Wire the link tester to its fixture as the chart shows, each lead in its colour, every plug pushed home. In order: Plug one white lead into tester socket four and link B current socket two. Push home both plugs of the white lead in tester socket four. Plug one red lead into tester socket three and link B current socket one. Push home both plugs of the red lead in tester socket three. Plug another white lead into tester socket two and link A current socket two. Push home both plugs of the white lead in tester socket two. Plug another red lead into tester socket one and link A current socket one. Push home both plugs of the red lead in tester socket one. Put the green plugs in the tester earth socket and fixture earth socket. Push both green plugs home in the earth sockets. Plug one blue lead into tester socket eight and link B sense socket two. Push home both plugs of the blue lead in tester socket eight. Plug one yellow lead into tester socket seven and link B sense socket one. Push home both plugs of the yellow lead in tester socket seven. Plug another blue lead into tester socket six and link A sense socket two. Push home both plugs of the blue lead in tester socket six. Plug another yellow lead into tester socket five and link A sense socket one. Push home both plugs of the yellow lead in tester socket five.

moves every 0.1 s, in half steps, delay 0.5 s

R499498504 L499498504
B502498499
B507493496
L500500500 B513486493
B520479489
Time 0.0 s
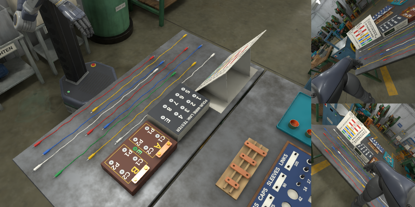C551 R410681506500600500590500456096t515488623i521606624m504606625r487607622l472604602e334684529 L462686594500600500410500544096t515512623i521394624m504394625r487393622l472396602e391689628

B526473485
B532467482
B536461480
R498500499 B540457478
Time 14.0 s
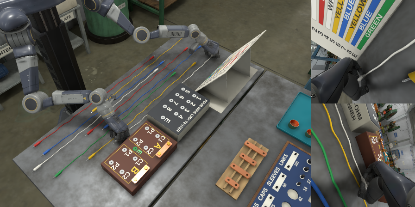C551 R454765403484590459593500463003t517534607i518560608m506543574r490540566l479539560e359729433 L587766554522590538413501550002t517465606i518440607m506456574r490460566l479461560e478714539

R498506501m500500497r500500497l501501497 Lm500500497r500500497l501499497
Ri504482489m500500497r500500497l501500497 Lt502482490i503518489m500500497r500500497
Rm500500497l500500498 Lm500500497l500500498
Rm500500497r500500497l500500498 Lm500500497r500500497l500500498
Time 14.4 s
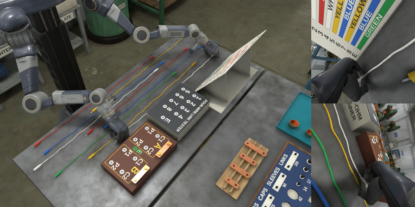C551 R453766403484590459593500463001t517534606i519557607m506543573r490540565l479539558e359729433 L587766554522590538413501550000t518464605i519442607m506456573r490460565l479461558e478714539

Lm500500497l500500498
Rt503520487m500500497r500501497l500501498 Le499506510
Lm500500497r499499497l500499498e497512520
Rm500500497l500501498 Le497514526
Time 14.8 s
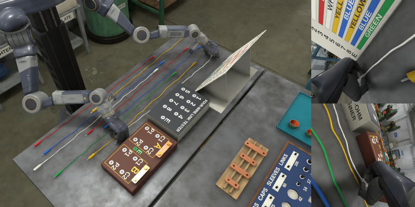C551 R453765403484590459593500463000t517535606i519557607m506543569r490540561l479539555e359729433 L587766553522590538413501550000t519463605i519443607m506456569r491460561l479460555e478714539

Ri504481488m500501498r499501498 Le497514526
L498504501t501483490m500499498r500499499l500499499e497512526
Le499510529
Rt504521487m500501499r500502499l500501499 Le499508529
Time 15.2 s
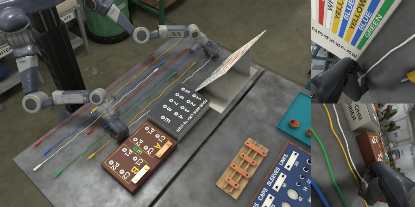C551 R453765403484590459593500463000t517535606i519557607m506543565r490541558l479540553e359729433 L587766553522590538413500550000t519463605i519443607m506456565r490460559l479460553e478715540

Lr500498499e499506529
R498500501500500500500 L494498498498498499500e495510526
R498488501497500497500 L489486493497498497500e488516513
R496470499494502490500 L484466483492500492500
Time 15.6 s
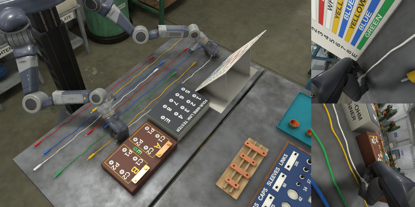C551 R453765403484590459593500463001t517535606i519557607m506544563r490541556l478541551e359729433 L587766554522590538413500550000t519464605i519443607m506455563r490458557l478458551e477718546

R493450496491506481500t503518489i503484490 L474446472486502484500t500486493i503515491l500500499
R489436489487510472500t502513492i502488493m500501499r500501499e475508508 L463434461479502478500t499490495i502511493m500499499
R486426484485512463500t502512493i502489494m500500499 L453426450472502472500t500488494i503513492m500499500
R485424479485516457500t502510494i501490495 L448422438467504468500t500486492i503515490
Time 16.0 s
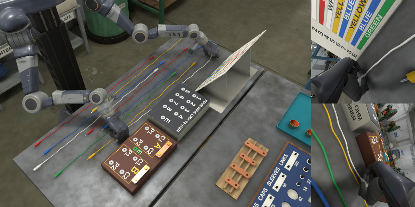C551 R454765403485590458593499463001t517535607i519556608m506545563r490543556l478542551e359729433 L586765553522590537413502549000t519464605i519443607m506455562r490457556l478458551e476721551

R482424474483520454500t502511494i500490494 L445424434466504466500t501484491i504516489
R481428472482520452500t503513493i501488493m500500501r500499501 L444428431464504463500t501483490i504518487
R480432468484520452500t503516491i502486491 L441432428464504465500t502483490
R475438462488520453500t503517490i504484489e484518535 L437436425465502470500
